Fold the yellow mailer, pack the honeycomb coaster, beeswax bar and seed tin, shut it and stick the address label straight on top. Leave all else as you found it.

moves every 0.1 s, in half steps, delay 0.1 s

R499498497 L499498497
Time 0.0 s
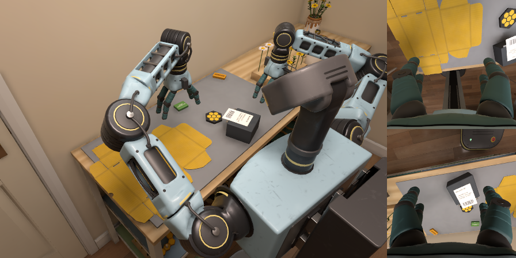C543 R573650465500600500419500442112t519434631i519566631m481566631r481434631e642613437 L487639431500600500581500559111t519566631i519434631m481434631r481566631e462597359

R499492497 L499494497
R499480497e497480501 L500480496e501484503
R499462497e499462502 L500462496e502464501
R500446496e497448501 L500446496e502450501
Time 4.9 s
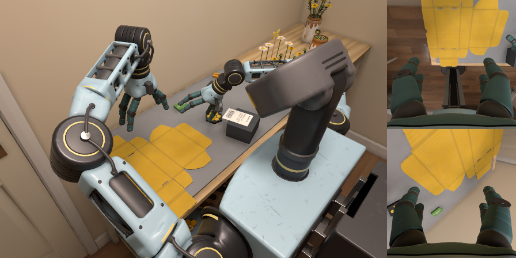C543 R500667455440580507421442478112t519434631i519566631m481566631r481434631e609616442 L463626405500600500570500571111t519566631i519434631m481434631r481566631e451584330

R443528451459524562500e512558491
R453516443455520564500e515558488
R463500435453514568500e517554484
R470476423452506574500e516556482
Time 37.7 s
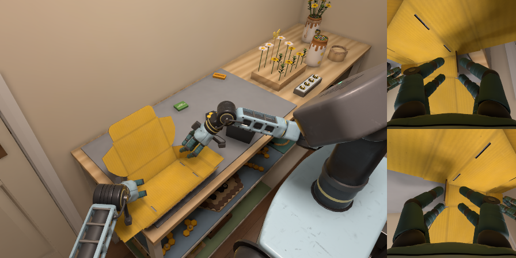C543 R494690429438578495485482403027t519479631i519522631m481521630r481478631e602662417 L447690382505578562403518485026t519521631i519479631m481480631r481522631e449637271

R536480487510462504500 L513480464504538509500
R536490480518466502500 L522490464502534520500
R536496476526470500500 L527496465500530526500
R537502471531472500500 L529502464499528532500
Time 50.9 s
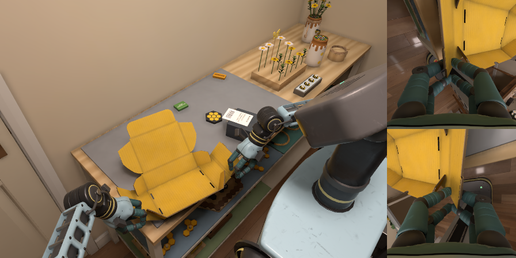C543 R535687399459589478578546542000t519495628i519507630m481505630r481496630e634628421 L457687357541588522578453542000t518505629i519493630m481495630r481505629e446622268

R422472485514530466500e342574538 L489474601486530534500
R420476481515526465500 L513476588486526538500
R420480476514520462500 L540480572486520541500e521464607
R421486472513514464500 L567490556488514542500e525460589
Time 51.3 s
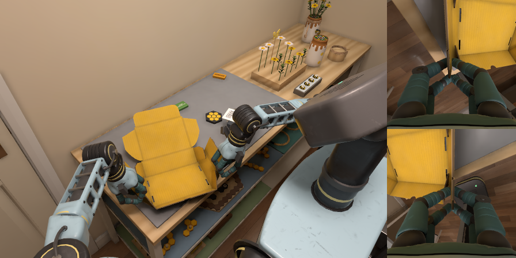C543 R522683397476597492592525530000t519494629i519506629m481505630r481496630e609642428 L455682374523597507592476531000t518505629i519493630m481495630r481505629e446618292

R418494473510508469500 L585500546491510537500
R423506473505504480500 L593516536495506523500t501472481i500540467
R426514475503500488500i500463468 L586522525
R434524478503500483500t500526482i500463469e409490469 L544514509500502496500
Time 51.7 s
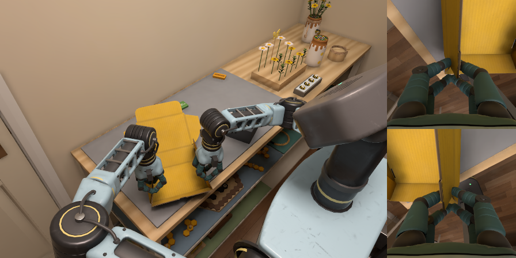C543 R508682393493600498596507526000t518493629i519505628m481505630r481496630e581644426 L468683382503600501596496527000t519506630i519494629m481495630r481505629e451612306

R438530478508500472500e396470463 L496496495503502488500t500471479i500538470
R443532481510498461500e386454455 L460484485504502482500
R452532482513498456500i500464471e389448447 L443484481505502477500
R464528487511498460500e404450445 L440490479508500472500
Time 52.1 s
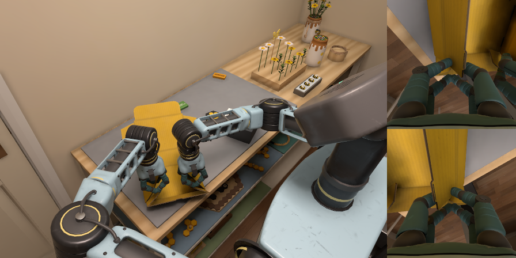C543 R498688390513599503596487526000t518493630i519505628m481505630r481496630e563640420 L467682382509600503596491526000t519507631i519495628m481495630r481505629e451613306

R476524492508500472500e433462456 L441496482508500468500
R502506501500500500500e492466505 L444500484511500464500t500470478
R528484508491500525500e559480553 L450504485511502464500
R553470514485498543500 L461506490510500469500
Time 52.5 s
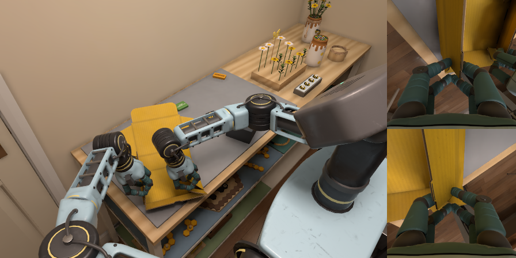C543 R495689389525596508593474525000t518493630i519505627m481505629r481496630e551632413 L457682378528596507592471525000t519507631i519495629m481495630r481505629e448617300

R567464518484500549500t500528481i500465473 L472506492508500472500
R576466519484500549500 L479506492506500475500
R578472518484500549500 L482510491505500477500
R580484519484500549500e669518535 L483510494505500480500
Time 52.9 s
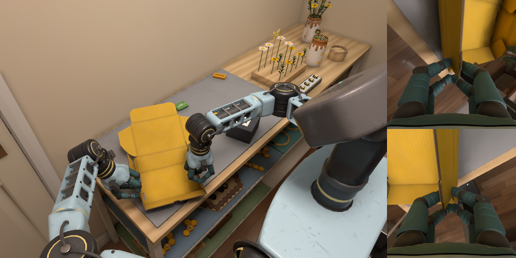C543 R505683392496600500596504526000t518493630i519505628m481505629r481496630e572631427 L451683377544589512586454523000t519507631i519495629m481495630r481505629e447622297

R582494520484500549500 L483512494507500481500i500537471
R582506520485498547500i500464471 L487512494506500483500
R578512518487498544500 L490512496504500486500
R554510512491500530500 L497510498501500491500
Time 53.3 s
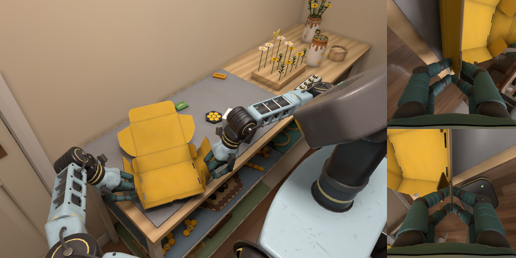C543 R518682396466594491590535525000t518494629i519506629m481505629r481496630e603633431 L448684376554583516580444521000t519507631i519495629m481495630r481505629e448626298

R527506505i500463469
R509502501498500503500
R501500498
hold
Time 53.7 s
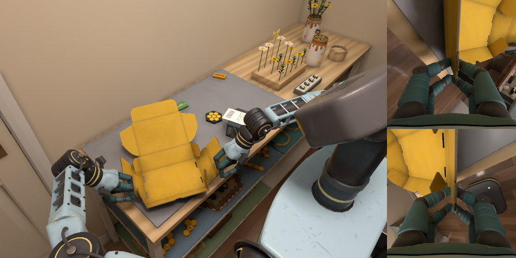C543 R523683397457589489586545523000t518494629i519506629m481505630r481496630e619631428 L448685376557581516578441521000t519506630i519494629m481495630r481505629e448627299

hold
hold
R493498500500490500500 L500500477500492500500
R485498502500482500500 L499500457500484500500
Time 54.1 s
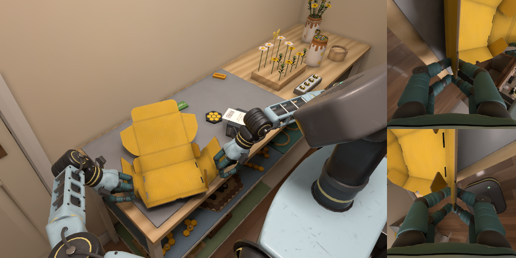C543 R523683397457590488586544524000t518494629i519506629m481505629r481496630e619631428 L448685376556581516578441521000t519506630i519494629m481495630r481505629e448627299

R476498504500476500500t501525482i499462468 L496500441500478500500t500470477
R475498503500476500500t501520488i499469478m500469477r500531476 L499498441498476499500t500476484i500530480m500531476r500469477
R482500503t500507497i500488495m500488494r500512494 L500500458t500491496i500511495m500512494r500488494
Rt499499500i500501500m500501500r500499500 L502500478498492499500t500501500i500499500m500499500r500501500
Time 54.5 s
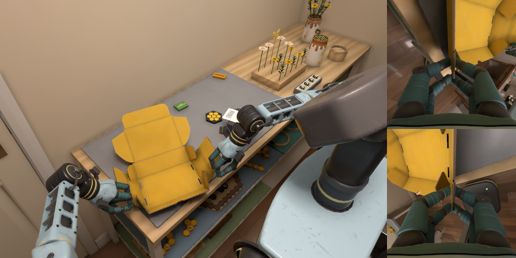C543 R519683398459590483583544535000t519494629i519506629m481505630r481496630e615632429 L447685367554581523575442532000t519506630i519494630m481495630r481505629e446626286

Rt499497500i500503500m500503500r500497500 Lt500503500i500497500m500497500r500503500
Rt500496500i500505500m500505500r500496500 L503498499t500505500i500496500m500495500r500505500
Rt500486500i500514500m500513500r500486500 Lt500515500i500485500m500487500r500513500
Rt501488502i500513501m500513501 Li500486501m500487501r500513501
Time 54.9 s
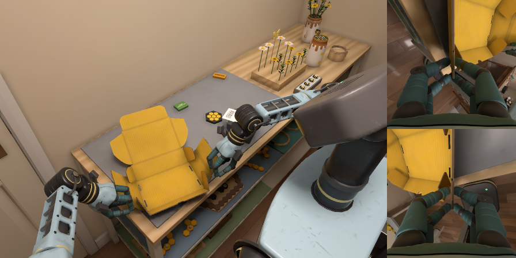C543 R518683398460590482582544536005t518490629i519511630m481509630r481491630e614632429 L447685366554581524574442533005t519511631i519490630m481491630r481509630e446626282

Ri500509501r500489501 Lt500509500i500491501
Lt500502500m500494500
Rt500499500 Lm500497500r500503500
R504496500499498502500m500502500 L499496497
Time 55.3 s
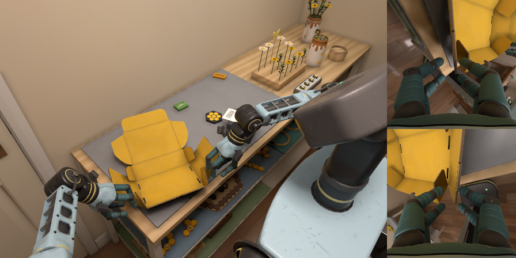C543 R518683398460590482582544536027t519479631i519522631m481521631r481479631e614632429 L447685366554581523574441533027t519522631i519478631m481479631r481520631e446626283

R525488509496498510500r500499500 L485484490501500498500r500501500
R547478520493500519500 L468470483502500497500
R563472527490500524500 L457460478503498495500
R563468532490500527500t500496500i500504500m500504500r500496500 L456460475504496493500t500506500i500493500m500493500r500507500
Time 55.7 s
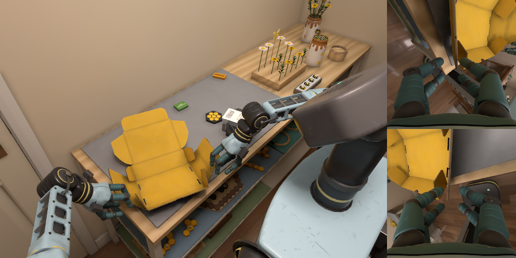C543 R523681400453586479578551535027t519478631i519522631m481522631r481478631e621630427 L444682364555580524573440533027t519522631i519478631m481478631r481522631e446626282

R543466548495496530500 L460474473508492486500t500513500i500486500m500486500r500514500
R518466565505492534500 L464492471512486481500t500512500
R498464583513488536500i500502500 L467506470513480475500m500492500r500508500
R487462593517486537500t500499500 L470514469514478473500
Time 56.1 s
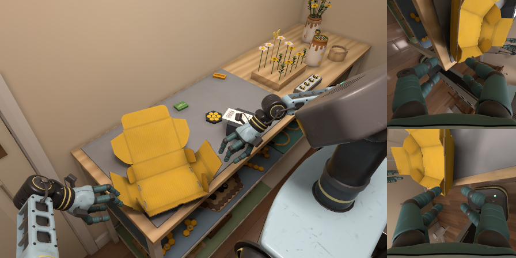C543 R530675409439575476566565537034t519475631i519525631m481526631r481475631e638622419 L437678360560574532565432534050t519534631i519467631m481467631r481533631e446626280

R485462596519486538500 L472516469515476472500
R482464597521486539500 L477518469517476473500
R476472596521486539500 L483524475518474471500
R466486592522486537500 L490532482518474471500
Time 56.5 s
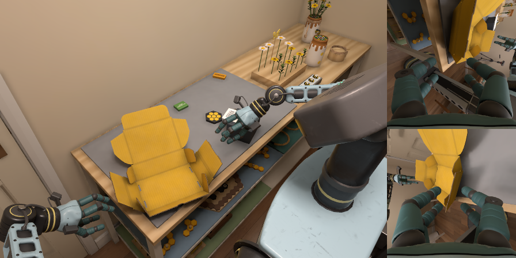C543 R526668427425562478546573550036t519474631i519526631m481526631r481474631e640620417 L432681355566559547547419535054t519535631i519465631m481465631r481535631e446630275

R453512586520488536500 L500544493516476470500
R440536581519488533500 L509554501515476472500
R429558576518490532500 L518560509515476472500
R422568572519490530500e407574532 L520560513515476472500
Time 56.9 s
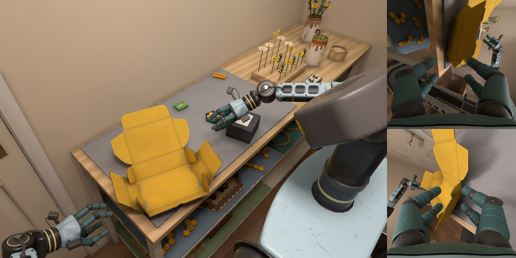C543 R517670443415547477525575561036t519474631i519526631m481526631r481474631e633626422 L432688354566541562526409532054t519535631i519465631m481465631r481535631e448637272

R419572570519490530500e394584523 L516542508512484481500
R422570565517490529500e388584513
R446550542511494521500
R472524518 L503500499500498500500
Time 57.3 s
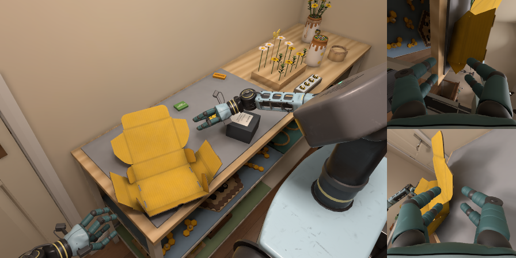C543 R503682455409533475507571570036t519474631i519526631m481526631r481474631e616640427 L434695356564530570514405528054t519535631i519465631m481465631r481535631e451644272

hold
R502500497 L502498497500500500500
R502500497
hold
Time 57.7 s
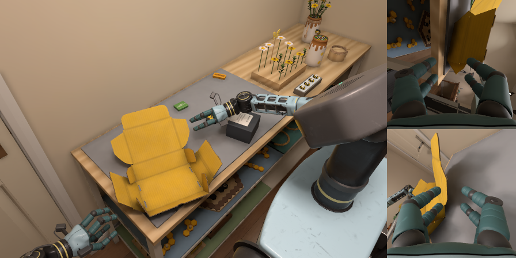C543 R501684457408531476505571571036t519474631i519526631m481526631r481474631e611643427 L434695356564530571514405528054t519535631i519465631m481465631r481535631e451644272

hold
hold
R478498486501498503500
R455498477499496506500
